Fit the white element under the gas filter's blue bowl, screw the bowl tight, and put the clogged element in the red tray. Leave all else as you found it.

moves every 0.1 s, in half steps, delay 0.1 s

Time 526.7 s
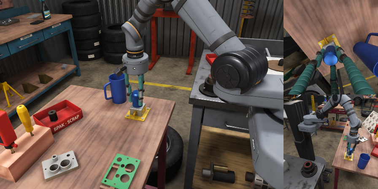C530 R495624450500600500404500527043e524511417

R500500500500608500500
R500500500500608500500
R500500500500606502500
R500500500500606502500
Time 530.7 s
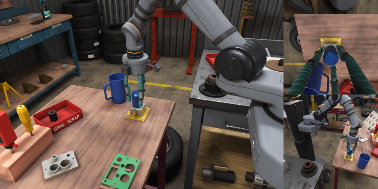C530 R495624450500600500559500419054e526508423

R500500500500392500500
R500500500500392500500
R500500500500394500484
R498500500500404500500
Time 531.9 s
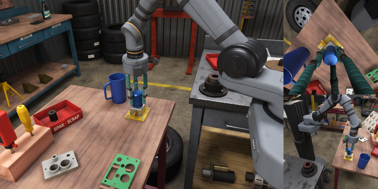C530 R495624450500600500583500445043e526508424

R500500500500610500500
R500500500500608500500
R500500500500608500500
R500500500500608500500
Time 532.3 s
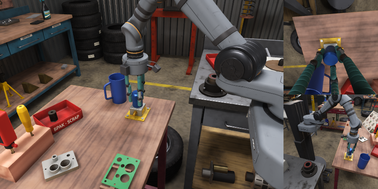C530 R495624450500600500515500401043e525509423

R500500500500608500500
R500500500500608500500
R500500500500608500500
R500500500500608500500
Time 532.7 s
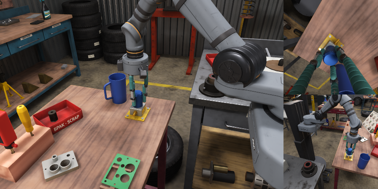C530 R495624450500600500437500422043e525509421

R500500500500608500500
R500500500500608500500e495508484
R500500500500608500500
R500500500500608500500
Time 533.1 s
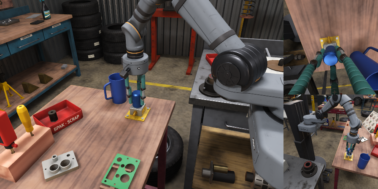C530 R495624450500600500400500494043e524511418

R500500500500608500500
R500500500500608500500
R500500500500608500500
R500500500500608500500
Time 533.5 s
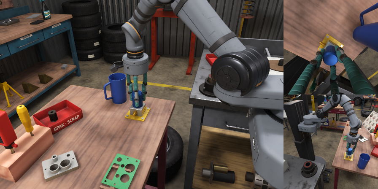C530 R495624450500600500428500570043e524512416

R500500500500608500500
R500500500500610500500
R500500500500610500500
R500500500500608500500
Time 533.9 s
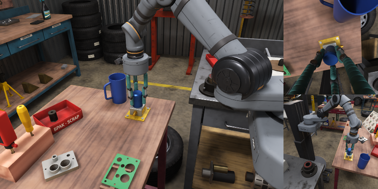C530 R495625450500600500494500600043e524513415

R500500500500606500500
R500500500500596500500
R500500500500578500500
R500500500500546500500
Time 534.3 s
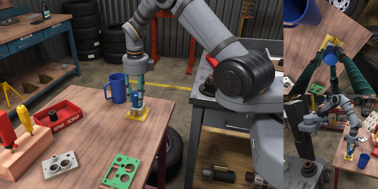C530 R495625450500600500572500570043e524515413

hold
hold
hold
R500500500500498500510
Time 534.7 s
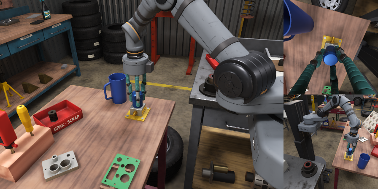C530 R495625450500600500580500560043e524515413

R500500500500494500500
R500500500500476500500
R500500500500456500500
R500500500500428500500
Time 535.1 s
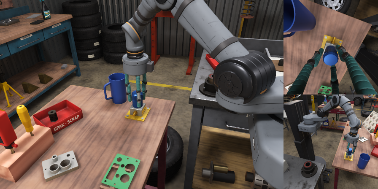C530 R495625450500600500568500573054e524515413

R500500500500404500500
R500500500500394500500
R500500500500394500500
R500500500500394500500
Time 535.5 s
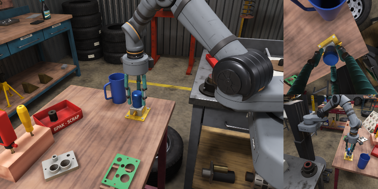C530 R495625450500600500498500600054e523513415

R500500500500392502500
R500500500500394500500
R500500500500394500500
R500500500500394500500
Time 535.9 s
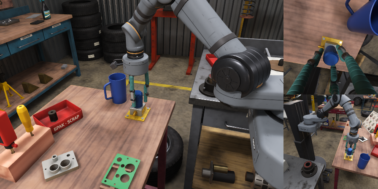C530 R495625450500600500425500566054e524512416

R500500500500392500500
R500500500500392500500
R500500502500394500500
R500500500500394500500
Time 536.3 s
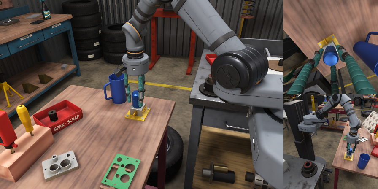C530 R495625450500600501400500490054e524510418

R500500500500394500500
R500500500500394500500
R500500500500394500500
R498500500500394500500
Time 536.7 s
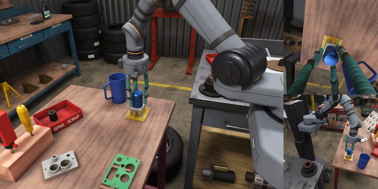C530 R495625450500600501439500421054e525509420

R500500500500392498500
R500500500500392498500
R500500500500394500500
R500500500500394500500
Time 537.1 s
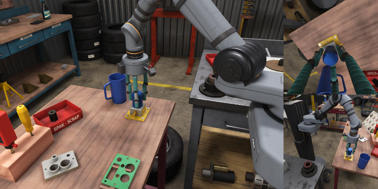C530 R495625450500600500517500401054e525509422

R500500500500394500500
R500500500500392500500
R500500500500394500500
R500500500500394500500
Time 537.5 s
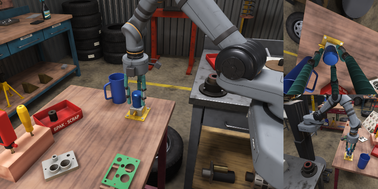C530 R495625450500600500584500445054e526508424

R500500500500394500500
R500500500500392500500
R500500500500396500484
R500500500500416500500
